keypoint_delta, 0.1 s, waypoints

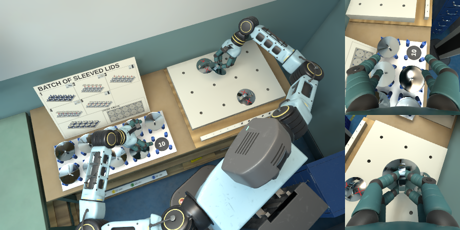R 218 1092 663, -42 84 -34, -68 -5 73, 0, tips 18 -5 129, 19 5 130, -19 3 130, -19 -7 129. L -128 1097 330, 50 81 32, 46 7 -89, 89, tips 19 53 131, 19 -53 131, -19 -52 131, -19 52 131. Base. Camera 2057, 0 93 36, 100 0 0

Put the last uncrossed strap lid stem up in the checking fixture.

R445495454479474473474474479t500517490i500473482m500475483r500525483 L495493506524474527519473514t500501500i500500500m500500500r500501500 B500500500
